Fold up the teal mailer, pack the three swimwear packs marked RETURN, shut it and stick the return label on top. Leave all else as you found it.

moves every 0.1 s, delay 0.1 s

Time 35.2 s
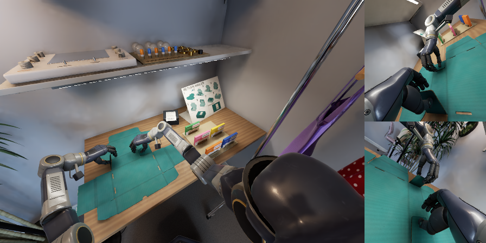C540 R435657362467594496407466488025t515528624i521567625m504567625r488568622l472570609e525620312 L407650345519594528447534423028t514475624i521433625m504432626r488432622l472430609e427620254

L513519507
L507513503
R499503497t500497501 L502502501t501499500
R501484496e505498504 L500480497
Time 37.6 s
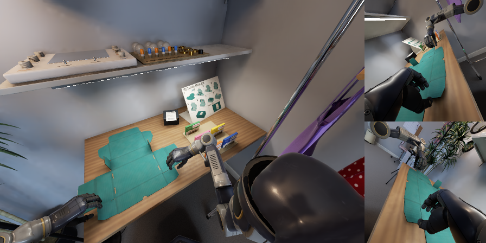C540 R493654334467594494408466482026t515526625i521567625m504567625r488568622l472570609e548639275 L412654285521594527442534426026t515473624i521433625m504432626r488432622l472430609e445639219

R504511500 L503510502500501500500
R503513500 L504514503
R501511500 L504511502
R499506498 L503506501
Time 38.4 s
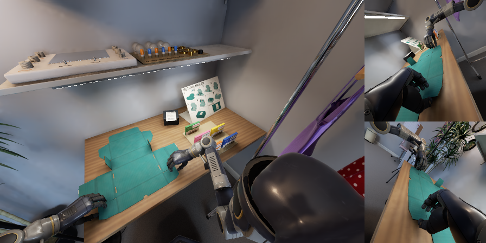C540 R493659334467594494408467482026t514526625i521567625m504567625r488568622l472570609e547639274 L414659287521594526441534427026t514473624i521433625m504432626r488432622l472430609e446639218

R495493496 L506493502
R496487497 L504487502
R496481496t503507499 L505481502t503494499
R493478494t503509499 L508478503t503492499
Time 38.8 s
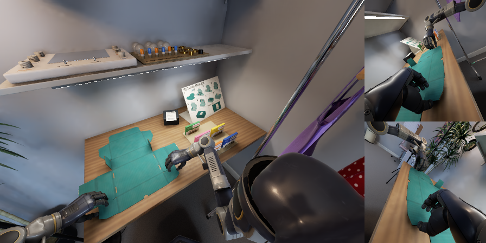C540 R491657333468594494407467482032t513521625i521567625m504567625r488568622l472570609e547639273 L416657288521594526441534426032t513479625i521433625m504432626r488432622l472430609e447639218

R489477492t504510499 L512478506
R485478489499500501500t504511499 L515479508t503491498
R482481487t505513498 L518481509t504490498
R493489494t505514498 L507488503501501499500
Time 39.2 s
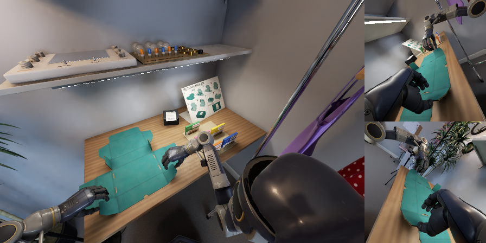C540 R488648331467594494407467482033t513520625i521567625m504567625r488568622l472570609e547639276 L419648290521594526441534427031t513478625i521433625m504432626r488432622l472430609e446639219

R515499508499500502500t506515498 L483498489t503494499
R528509516499500504500t500502500 L470509482503500497500t501499500
R525519513499500506500t498495501 L476519484505500496500t499503501
R516526507499500506500t497493501 L487526489505500496500t498505501
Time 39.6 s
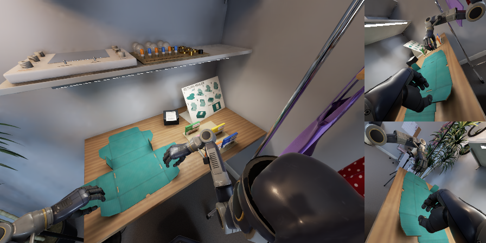C540 R491646333465593493408464482019t518533623i521567625m504567625r488568622l472570609e548638277 L415646288523593528441536428021t517469623i521433625m504432626r488432622l472430609e444639221

R507528502499500505500 L496529495504500497500
R501522499499500504500 L500522499503499498500
R499510499 L501510499
R500502499 L500502499
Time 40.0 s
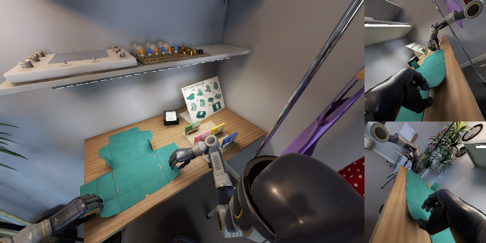C540 R495657335457590492412457483026t515526624i521567625m504567625r488568622l472570609e547639274 L412657285528590534444544430026t515473624i521433625m504432626r488432622l472430609e445639219

hold
hold
hold
R500500503501499497500 L502500498504499497500
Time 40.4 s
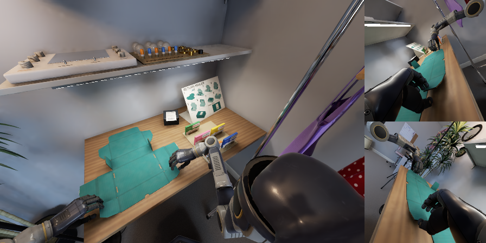C540 R495657335457590492412456483026t515526624i521567625m504567625r488568622l472570609e547639274 L412658285528590534444544430026t515473624i521433625m504432626r488432622l472430609e446639218

R500501506502498494500e507497512 L503500497507498495500
R499502504501498494500 L503501497507498495500
R498504500501499496500 L504501499506499495500
R494503496501500497500 L509500504504500497500
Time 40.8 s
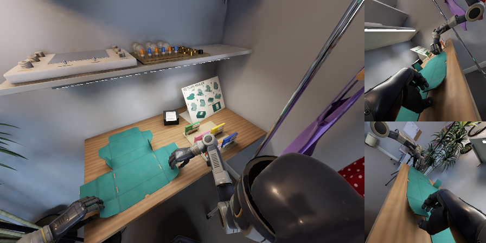C540 R495658336464593492409463480026t515526624i521567625m504567625r488568622l472570609e549638277 L413658285532584543449554433026t515473624i521433625m504432626r488432622l472430609e447639216

R491501493501500497500 L514499508
L514494508497500502500
R498499498 L512488507494500505500
L514483509492500507500
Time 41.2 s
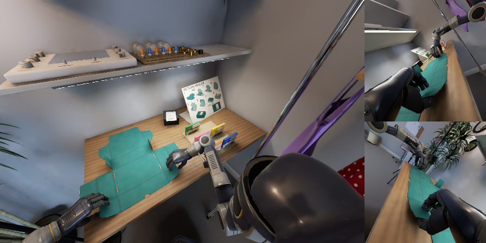C540 R492659335467594493408467480026t515526624i521567625m504567625r488568622l472570609e548639276 L418656288532585542448553433026t515474624i521433625m504432626r488432622l472430609e450640214

L518481511491500507500
L525481516492500506500
L532485520493500505500
Rm500500501 L536497522495500504500
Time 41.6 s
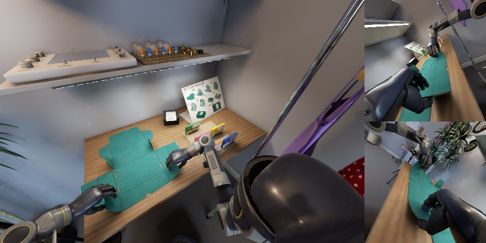C540 R492659335467594493408466480026t515526624i521567625m504567625r488568622l472570609e548639276 L427649294523592530444538427027t515475624i521433625m504432626r488432622l472430609e450640214

R501500499 L535509522
L528518517
L520523511500500500500t500498500
L512518507
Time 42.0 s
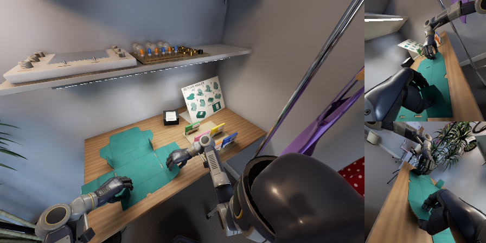C540 R492659335467594493408466480027t514526624i521567625m504568626r488568622l472570609e548639276 L440653303521594527442534426029t514475624i521433625m504429627r488432622l472430609e451640212

Rt501501500 L507511504t503497500m500506497
Rm500499499 L500483502m500502499
L494460502t502499500
Rt502502500 L484453509
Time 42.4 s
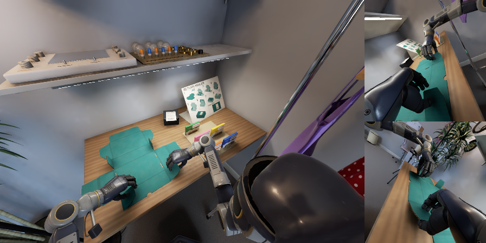C540 R492659335467594493408466480027t514525624i521567625m504568625r488568622l472570609e548639276 L442651305521594527442534426026t515473624i521433626m504433625r488432622l472430609e451640212

L478459516t500501500
L484476512t499501500
L495492503
hold
